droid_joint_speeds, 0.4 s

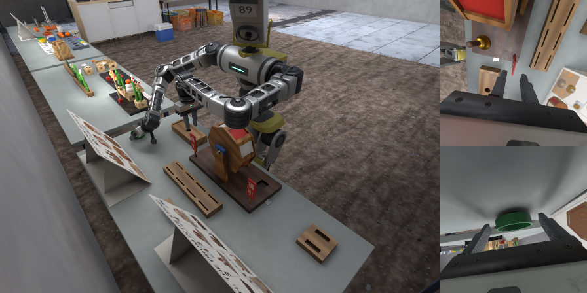R joints 61 45 -95 85 33 -94 133, 466 -400 30, 14 -72 -68, 98 19 0, 100. L joints 86 7 -85 100 88 -96 2, 347 -44 215, -2 2 -100, 100 -2 -2, 29. Torso joints 445. Base. Camera 818 706 800, -50 -59 -63, -76 65 -1

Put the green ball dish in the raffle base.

[-0.01, 0.03, 0.01, -0.05, -0.01, 0.07, -0.04, 0.09, 0.00, 0.00, 0.00, 0.00, 0.00, 0.00, 0.00, 0.74, 0.000, 0.000, 0.000, 0.000]
